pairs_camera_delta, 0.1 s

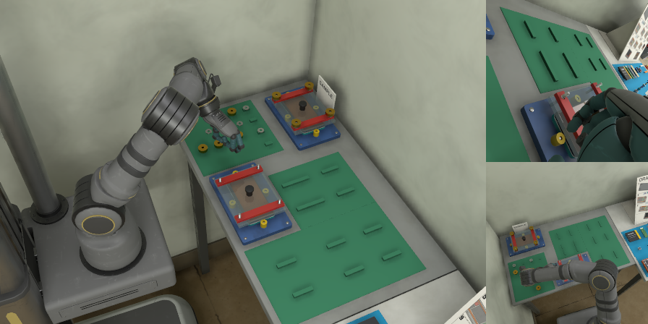R -39 -37 1435, -1 66 75, 75 51 -43, 18, tips 14 18 91, 14 60 92, 5 37 62. Base. Camera 1923, 0 -66 -75

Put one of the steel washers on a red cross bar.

position x=-15 y=-19 z=+27 rotation rx=-0.1 ry=-12.6 rz=-14.9 thumb thumb_x=+0 thumb_y=+0 thumb_z=-1 index index_x=+0 index_y=-1 index_z=+0 middle middle_x=+1 middle_y=+0 middle_z=+0
